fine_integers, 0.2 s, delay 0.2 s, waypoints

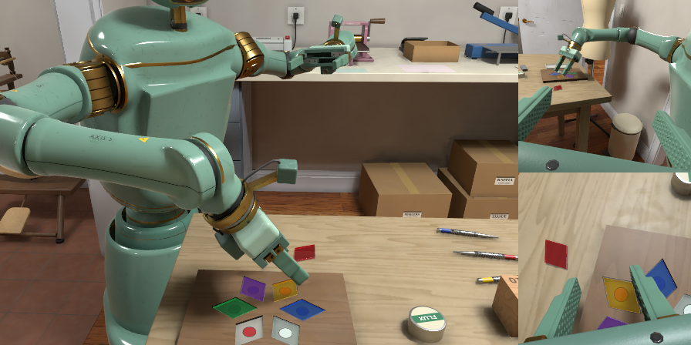R 660 -265 48, 29 53 -80, 87 -49 0, 54. L 372 244 216, 16 -98 -7, -98 -15 -11, 110. Camera 944 -684 425, -57 71 -42, 78 62 -1
65961,-26463,4843,-23364,-13697,-7803,5434,37196,24448,21583,13320,-12688,13662,11000

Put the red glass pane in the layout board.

63310,-18842,4823,-24148,-12923,-7872,5346,37211,24488,21564,13321,-12691,13665,11000
